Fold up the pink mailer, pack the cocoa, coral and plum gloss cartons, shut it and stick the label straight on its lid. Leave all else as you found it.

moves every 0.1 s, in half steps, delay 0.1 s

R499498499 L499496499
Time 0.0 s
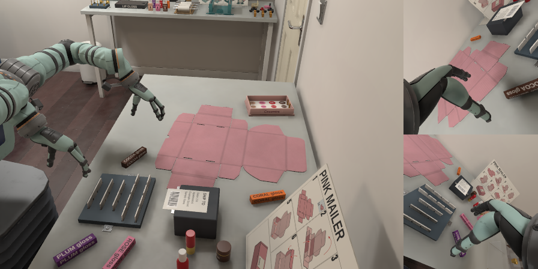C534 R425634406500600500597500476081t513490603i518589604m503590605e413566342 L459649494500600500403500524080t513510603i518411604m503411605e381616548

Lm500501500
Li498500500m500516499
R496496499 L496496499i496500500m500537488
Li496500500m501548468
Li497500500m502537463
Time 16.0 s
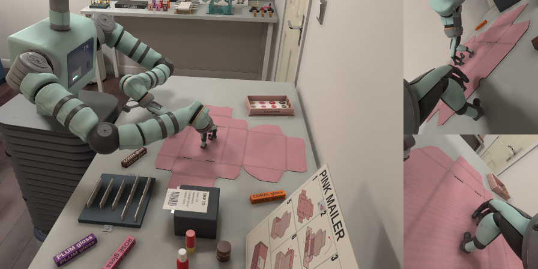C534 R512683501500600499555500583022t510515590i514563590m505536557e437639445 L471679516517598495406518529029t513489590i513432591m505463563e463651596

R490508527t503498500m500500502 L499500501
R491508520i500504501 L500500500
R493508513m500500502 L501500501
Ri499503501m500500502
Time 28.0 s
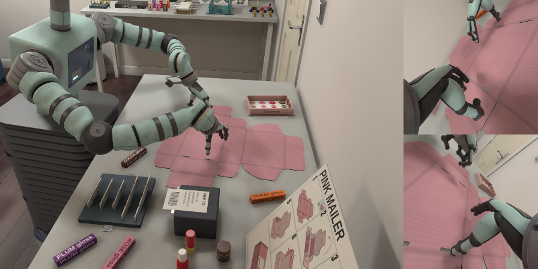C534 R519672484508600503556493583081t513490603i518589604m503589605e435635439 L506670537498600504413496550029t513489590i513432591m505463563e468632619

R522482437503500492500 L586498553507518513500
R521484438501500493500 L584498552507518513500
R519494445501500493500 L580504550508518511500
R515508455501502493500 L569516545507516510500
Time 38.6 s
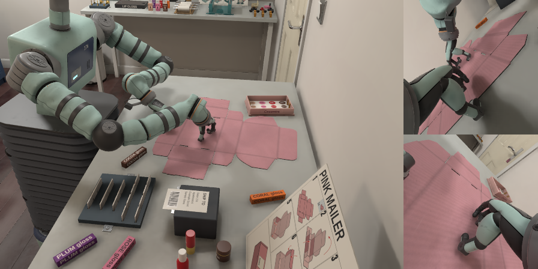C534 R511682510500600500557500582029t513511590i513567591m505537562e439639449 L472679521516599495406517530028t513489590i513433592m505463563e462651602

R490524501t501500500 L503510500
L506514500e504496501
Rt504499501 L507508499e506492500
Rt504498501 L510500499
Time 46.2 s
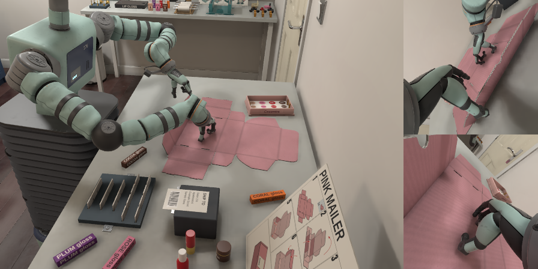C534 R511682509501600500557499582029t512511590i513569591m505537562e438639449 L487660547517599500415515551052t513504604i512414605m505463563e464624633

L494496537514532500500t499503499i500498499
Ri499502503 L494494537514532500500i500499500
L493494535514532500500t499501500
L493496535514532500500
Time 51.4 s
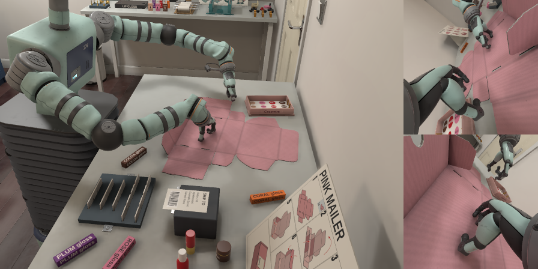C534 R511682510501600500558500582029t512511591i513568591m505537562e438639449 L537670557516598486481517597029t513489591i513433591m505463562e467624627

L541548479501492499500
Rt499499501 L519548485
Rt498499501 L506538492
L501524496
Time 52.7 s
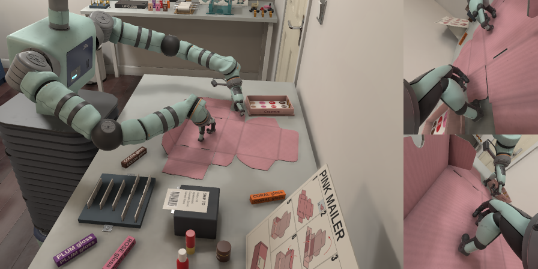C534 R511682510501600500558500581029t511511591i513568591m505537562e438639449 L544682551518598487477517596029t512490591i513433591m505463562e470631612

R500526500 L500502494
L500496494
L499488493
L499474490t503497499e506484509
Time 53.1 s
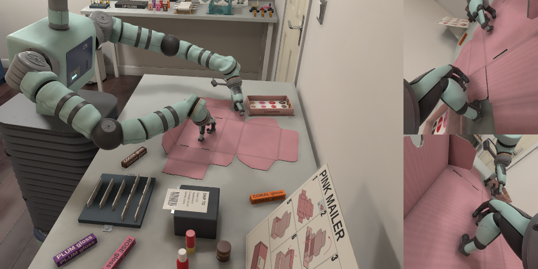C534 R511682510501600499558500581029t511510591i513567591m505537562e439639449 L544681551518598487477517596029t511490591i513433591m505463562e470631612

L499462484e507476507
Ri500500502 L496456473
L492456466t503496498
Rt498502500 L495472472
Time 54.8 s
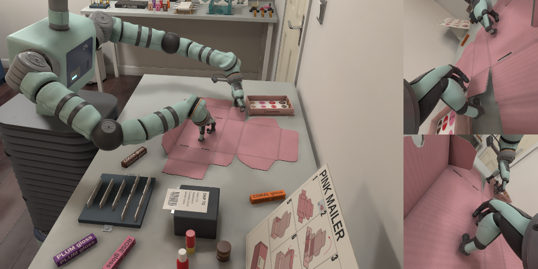C534 R511682510501600500558500582028t511511591i513567591m505537562e439639449 L544679552518598486477517596027t514488590i513433591m505463562e471629614

L493506467
Rt499502501 L495484469
Ri500502503 L496466476
L493458470e508472500
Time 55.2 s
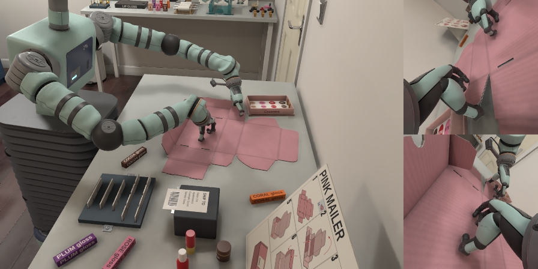C534 R511682510501600500558500582028t511511591i513567591m505537562e439639449 L543679546518598487477517596028t513489590i513433591m505463562e471630611

L491456459e510470493
L489464449e509478483
L487476443e509486475
Ri499503502 L487494440e507494468
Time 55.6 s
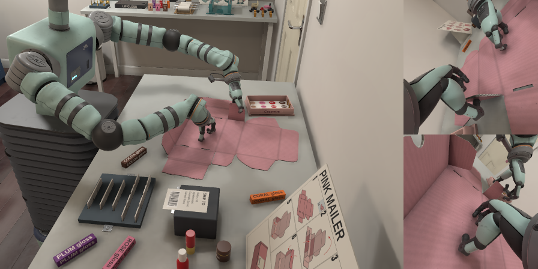C534 R511682510501600500558500582029t511511591i513567591m505537562e439639449 L541671538518597487477517596028t513489590i513433591m505463562e473624610

Rt498502501 L487510440t499500500e505502462
L488522448
L492530457
L493532470
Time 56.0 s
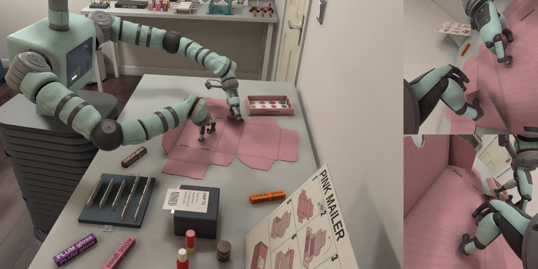C534 R511682510501600500558500582028t511511591i513568591m505537562e439639449 L537673524518598487477517596028t512489590i513433591m505463562e474624603

Rt499501501 L497524483t501500500
L500490494
L503452506
L508434528
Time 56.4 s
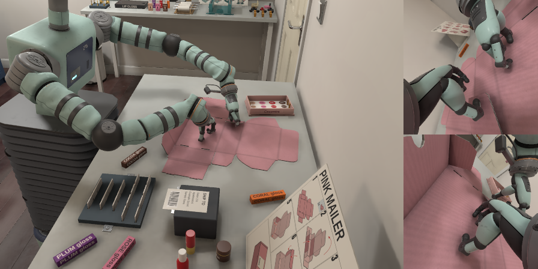C534 R511682510501600500558500582028t511511591i513568591m505537562e439639449 L537673521518598487477517596028t513489591i513433591m505463562e474626599

L512434552499502501500
L502454579499510504500
Ri499503503 L489474597498518510500e489492566
L482490604498522513500e485498565
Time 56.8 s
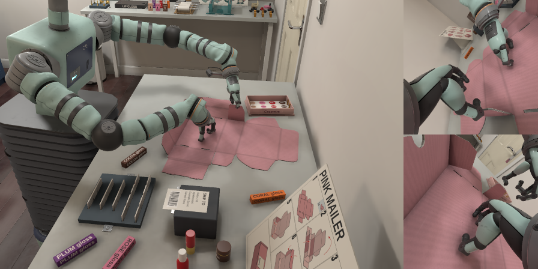C534 R511682510501600500558500582028t511511591i513568591m505537562e439639449 L537661534515598485481517597028t513489591i513433591m505463562e474620609

L479504604498524510500e481506561
L476518602500522508500
L472528600501520510500
L471536596501520510500
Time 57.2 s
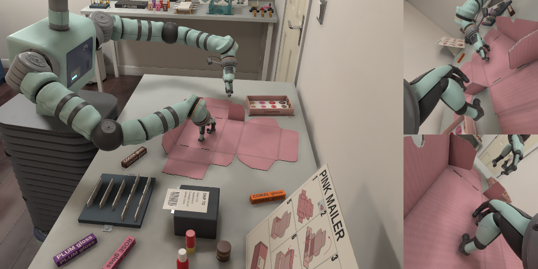C534 R511682510501600500558499582028t511511591i513567591m505537562e439639449 L532662554507598483494517598028t513489591i513433591m505463562e470621624

L472540592500518508500
L479552579500514506500
L488564562500508506500
L495558535
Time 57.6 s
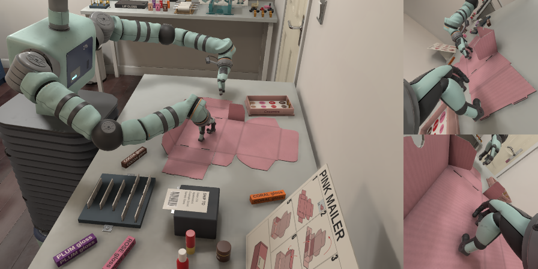C534 R511682510501600500558499582028t511511591i513567591m505537562e439639449 L526671574501598482506518598028t513489591i513433591m505463562e464625633

Ri499504503 L500544511
L501532499
L501522496
L500510494
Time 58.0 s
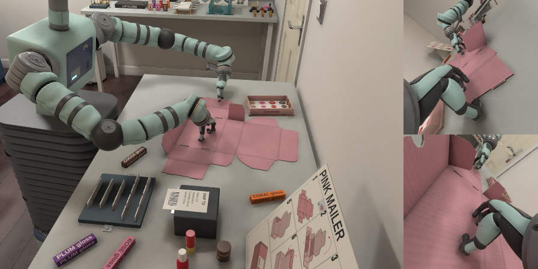C534 R511682510501600500558499582029t511511591i513567591m505537562e439639449 L525681579499598482507518598028t513489591i513433591m505463562e463630632

L500504492
Ri499505502 L499504487
L497504486
hold
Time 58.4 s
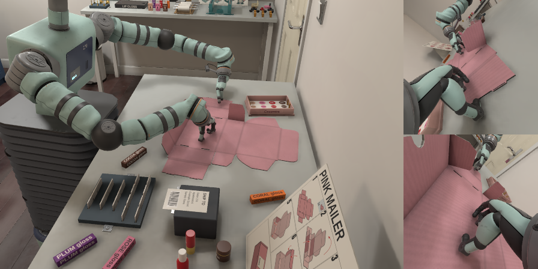C534 R511682510501600500558499582028t511511591i513567591m505537562e439639449 L525682577499599483507517598028t513489590i513433591m505463562e463631631

hold
R497524500 L500504492
L500502489t501499500
R496524501 L500498489
L499494490
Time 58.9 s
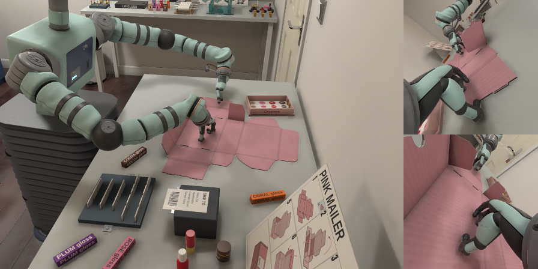C534 R511682510501600500558500582028t511511591i513568591m505537562e439639449 L525682576499599483507517598030t513491591i513433591m505463562e463631631

L497486489t500497499
Rt500501501i499504503 L497478489t500496499e501484504
L497470486t501495498
L496468482t501494498
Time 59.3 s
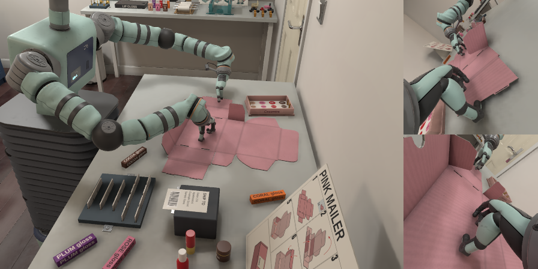C534 R511682510501600500558500582029t510511591i513568591m505537562e438639449 L524680576499599483507517598031t512492592i513433591m505463562e463629632

L496468476
Rt501501501 L495468472t501493497
L492470466t501493497
L492474463t501493497
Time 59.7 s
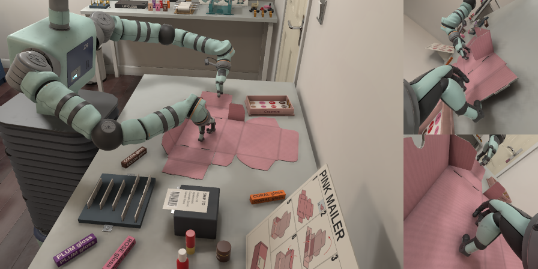C534 R511682510501600500558500582029t510511591i513568591m505537562e438639449 L524672574499599483507517598030t512491591i513433591m505463562e464625633

L495488472
hold
Rt502501501 Lt501498499
Ri500502503 L500510492t501500500
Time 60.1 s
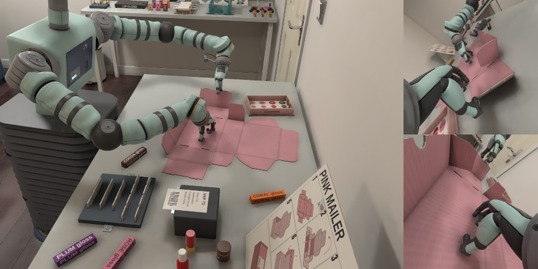C534 R510682510501600500558499582029t509511591i513569591m505537562e438639449 L523667570499599483507517598025t513485589i513433591m505463562e464623633

Rt503501501 Lt501501500
Ri500501503 Lt501502500
Lt501502500
R499526496 L501510510t501502500
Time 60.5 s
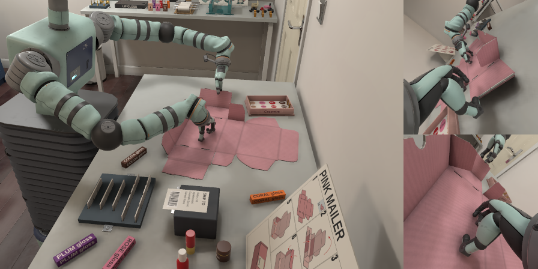C534 R510682510501600500558499582030t509511591i513569591m505537562e438639449 L523667570499599483507517598025t513486589i513433591m505463562e464623633

L505512540
R497526494t503502502 L509528550t500502500
Ri499500503 L507552538
L504558516t499502500
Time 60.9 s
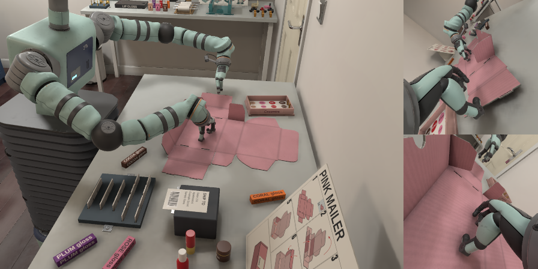C534 R511682510501600500557499582029t510511591i513569591m505537562e438639449 L524669576499598483507517598027t514487590i513433591m505463562e463625635

Rt503502501 L500548494t499501500
Ri499499502 L493530473
L489510455e504504490
L491484456e506490497
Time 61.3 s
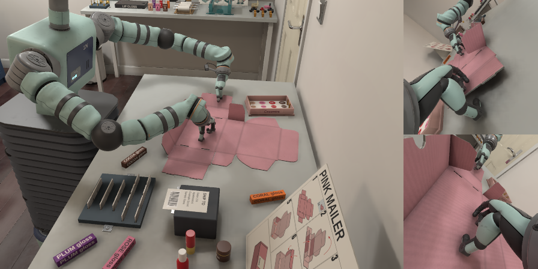C534 R511682510501600500557499582030t510511591i513569592m505537562e438639449 L524681577498598482507518598028t513489590i513433591m505463562e462631632

Rt504502501 L493456470e506478506
L492438474
Ri499498502 L490428470
L486424457
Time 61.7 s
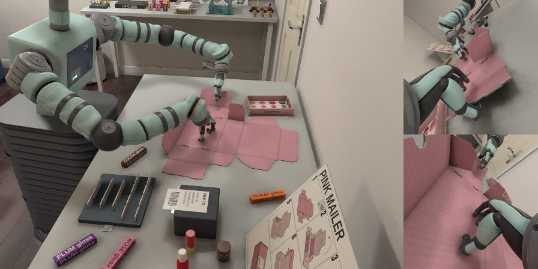C534 R511682510501600500557499582030t510511591i513569591m505537562e439639449 L521673569499598483507517598028t513489590i513433591m505463562e463626634

L484422440
L485436436t501500500
L485458442
Rt504503501i499497502 L486472446
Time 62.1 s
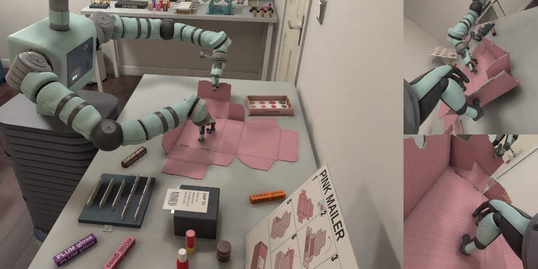C534 R511682510501600500557499582030t510511591i513569591m505537562e439639449 L518658558499598483507517598028t513489590i513433591m505463562e466619632

L488476448
L485482436e516488470
Rt505503501 L483492422
Ri500497502 L481504421
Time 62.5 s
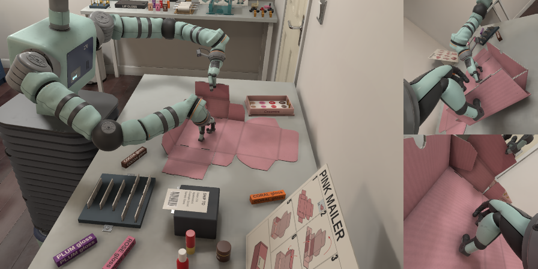C534 R511682510501600500557499582029t510511591i513569591m505537562e439639449 L515652546499598483507517598029t513489591i513433591m505463562e469617627

L484514429
L495502474
Ri499496502 L509480535
R497518497 L519468577t499499500
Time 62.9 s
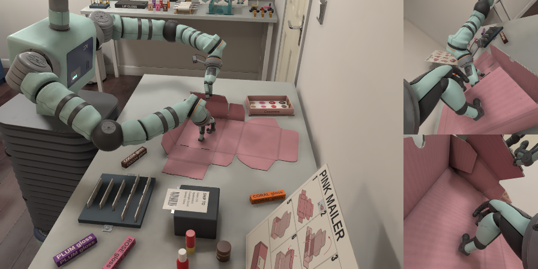C534 R511682510501600500557499582029t511511591i513569591m505537562e439639449 L511653533498599483507517598028t513489590i513433591m505463562e472617620

R496508499 L524468594
R496490499t503502501 L520468578
R494466497t501501501i500497501 L511466545
R486438489t498494503i499504504 L500480494507496499500t500501500e507476490
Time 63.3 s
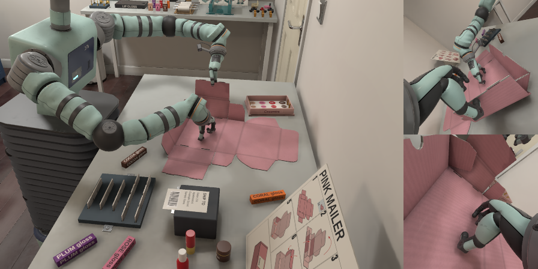C534 R511682510500600500557500582026t514513591i513567592m505537562e439639448 L516647549499598482507518598028t513489591i513433591m505463562e468614630

R468420476500502500500t498488508i499513509 L491504439518490499500
R454418464499502499500t499485511i500518511 L488528414523486500500
R445424461496502499500t501483509i501516507 L491544416520486500500
R434442461493500499500t502487504 L494560433513488499500
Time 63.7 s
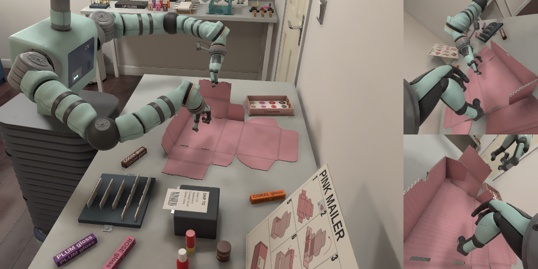C534 R505666505501600499558500581042t513503599i512578602m505537562e437631439 L516647542499600493501507600029t513489591i513433591m505463562e471610623

R420464461487498496500t500493501i501505500 L495570455507488499500
R411482461483498494500t499496499 L495576469504490499500
R409490461483496494500 L495578474501492499500
R407494459483496494500 L496578476499492499500
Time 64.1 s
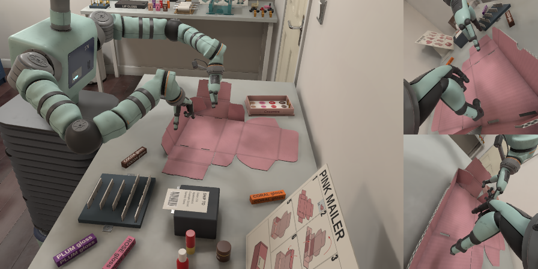C534 R491658498505600492558504581059t514491604i513587604m505537562e427624426 L515660532499600500493500600029t513489591i513433591m505463562e474615614

R406496461483496494500 L497578477499492499500
R406496461483496494500 L496566484500494500500
R407498459482496493500 L497542494
R427514462483498494500 L497524500
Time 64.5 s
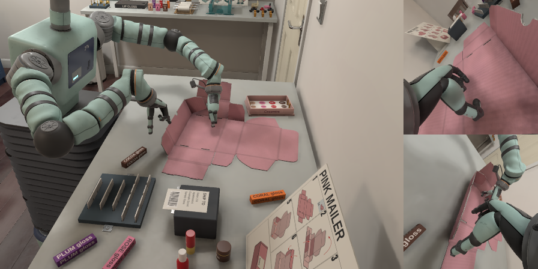C534 R469656487512597478556511582060t513490603i513587604m505537562e414618415 L515679526499600500487500599029t513489591i513433591m505463562e473625609

R455542468486498497500 L499518501
R488562476 L499516501
R516572485 L499522501e499508493
R523556492 L500526500500500500500t501500500
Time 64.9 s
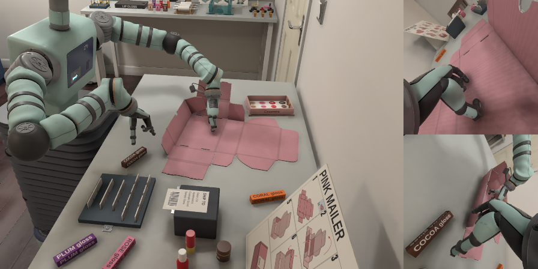C534 R458662480516594469556517581060t513490603i513587604m505537562e404619410 L515682526500600500487500599029t513489590i513433591m505463562e473627608

R514524497499500499500
Li500499501
hold
hold
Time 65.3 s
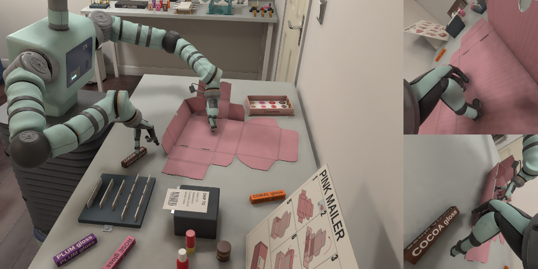C534 R461672479517593469556517581060t513490603i513587604m505537562e404624411 L515682526501600500486500599028t512489590i513433591m505463562e473626607

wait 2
R506498497 Li499499502
hold
R504498499 Lt501500501
L499526501
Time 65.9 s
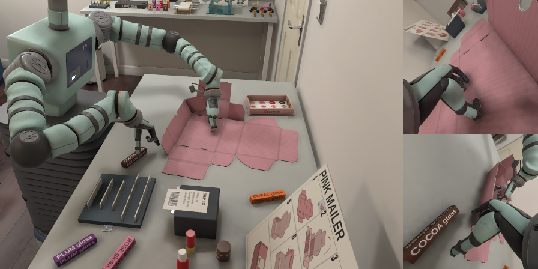C534 R461672478517593469556517581060t513490603i513588604m505537562e404624411 L515682526501600500486500599028t513489590i513433591m505463562e473626607

R503498500
hold
Li499499502
hold
Lt501499500
Li499498502
hold
hold
hold
hold
hold
Li498498502
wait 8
Lt501500500i498499503
hold
hold
hold
hold
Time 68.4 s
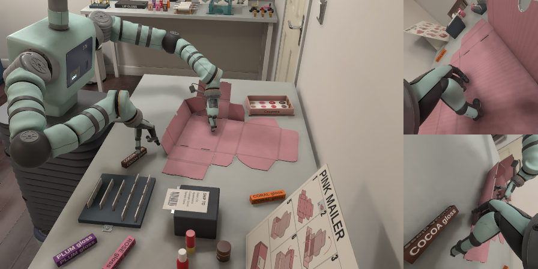C534 R462672478517593468556517581060t513490603i513588604m505537562e404624411 L515682526501600499487501599028t513489591i513433591m505463562e473626608

hold
R516520493 Li498498502
R531536486501500501500
R537524481506496503500 Li498497502
R537502478511492503500
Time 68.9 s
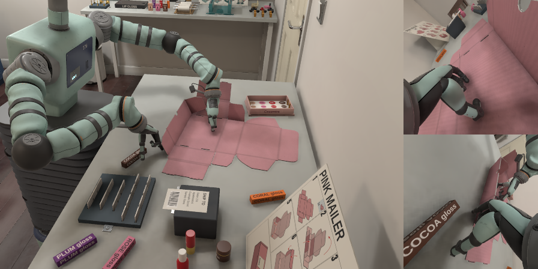C534 R465676477516594469556517581060t513490603i513588604m505537562e404627412 L515682526501600499487501599028t513489591i513433591m505463562e473626608

R543490481514490503500
R550486485514490503500
R554486495516488504500m500499501
R555486505514488506500
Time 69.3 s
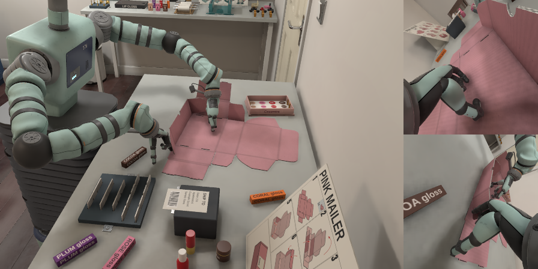C534 R474675473516597479549511586060t513490603i513588604m505537562e405625412 L515682526501600499487501599028t513489590i513433591m505463562e473626608

R552488516513488507500
R548490526511488509500i499503499
R542492534511486509500i498504498m500500499
R536496543510486510500
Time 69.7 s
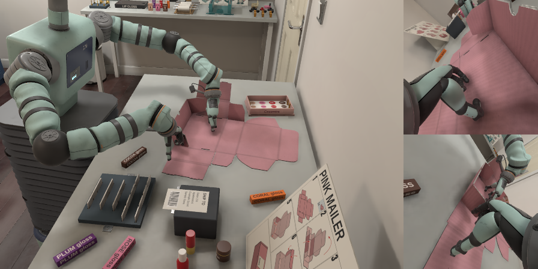C534 R485673477511599490540504592059t513490603i514587605m505536563e414627417 L515682526501600499487501599028t513489590i513433591m505463562e473626608

R528500548508486511500i499504498
R516504551507486510500
R504510552506488509500i500506498
R494514548504490507500 Li498497502
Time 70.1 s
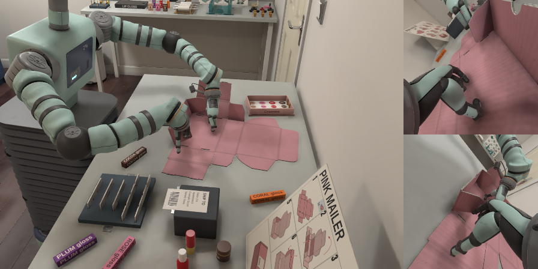C534 R490673489503600498528501596059t513490603i512586605m505536562e424630425 L515682526501600499487501599028t513489590i513433591m505463562e473626608

R485514539i500506498
R480512531
R487508515
R499500499
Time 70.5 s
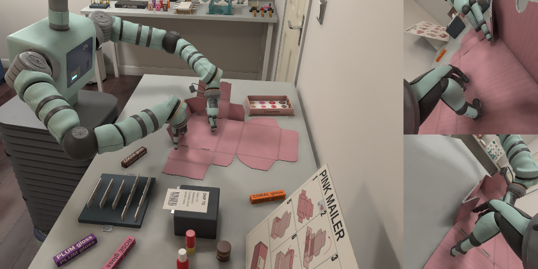C534 R487675497501600500525500597062t513490603i512591603m505536562e427632429 L515682526501600499487501599028t513489590i513432591m505463562e473626608

R516488473i501500500
R529476449499504499500t500507501i501498501 Li498497502
R516472437496512493500t500510503i501493503
R498470432493516487500t500520503i500484504m500500498
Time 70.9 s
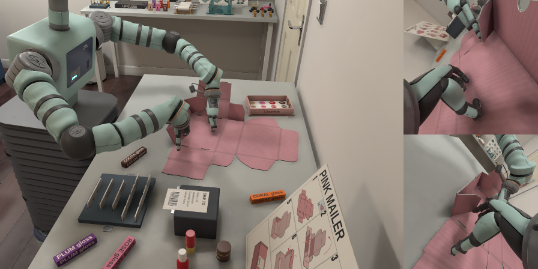C534 R490672490502600499527501596058t513493604i513590603m505536562e426630427 L515682526501600499487501599028t513489590i513432591m505463562e473626608

R484454440492516486500t501529501i501472504m500500497 Lt500501500
R478438454493514490500t502541494i502460499
R481430471494510494500t500489498i500507498m500500502
R493436484496508496500t499480496i499514492
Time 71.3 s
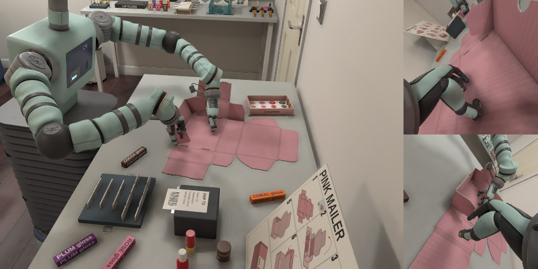C534 R487663479511599493537502593017t513520606i514563608m505536560e417623417 L515682526501600499487501599028t513489590i513433591m505463562e473626608

R526472489503512497500t499479493i499514486 Li498496502
R558512488511516494500t500499485i500498485
R571532487516520493500t500506488i500495490 Lt501500500
R572536485516522490500t500508498i501493499m500500499
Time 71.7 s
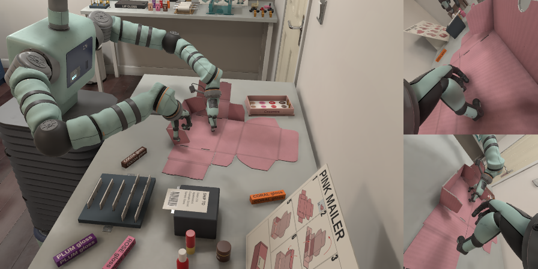C534 R493657475515599496548497588032t513508596i513569593m505536562e417620417 L515682526501600499486501599028t512489590i513433591m505463562e473626608

R572536485513520490500t499498499i500500499m500501500
R572536488511518492500t500500499i500498499
R571540490510518493500t500499496i500502498
R569544491507516496500t500501497
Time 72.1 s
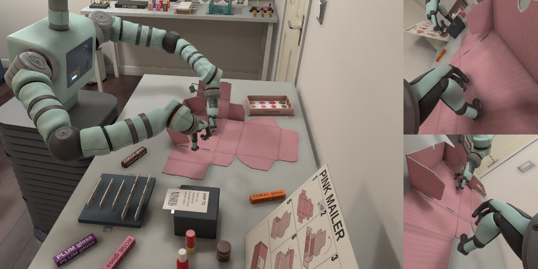C534 R507664473519598502558486580029t513510593i513567592m505537562e421628422 L515682526501600499486501599028t513489590i513432591m505463562e473626608

R569546491503512497500i500501500
R564548494500510497500
R542550498
R521550502
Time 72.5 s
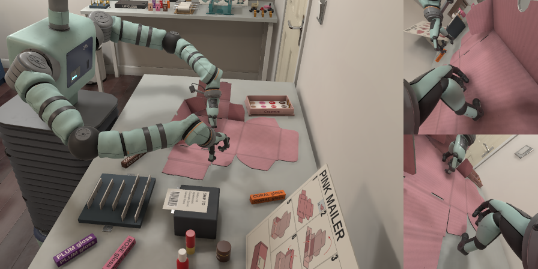C534 R523674471522598504566482573029t513511590i513567591m505537562e429634431 L515682526501600499487501599028t513489590i513432591m505463562e473626608

R508538503 Lt501501501
R504524504
R504512504 Li498496503
R504504507
